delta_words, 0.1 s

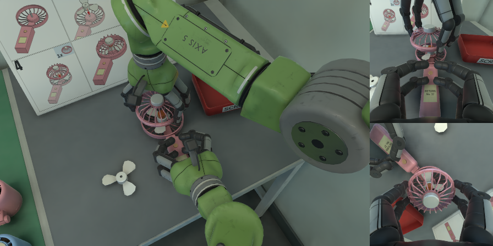R -65 535 383, 0 100 1, -95 0 31, 87, tips 20 -52 147, 18 51 147, -18 52 147, -18 -53 147. L -22 560 302, -35 44 83, 92 1 39, 8, tips 18 12 130, 18 -12 131, -18 -12 131, -18 12 131. Base. Camera 604, -1 85 53, 100 1 0

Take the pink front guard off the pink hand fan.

R left 31 down 3 near 9 tipnear 1 cw 4 close 15t498537494i502445486m502444486r502558485 L down 2 near 2 tipaway 0 close 1t500500501i500500500m500503502r500513507 B500500500
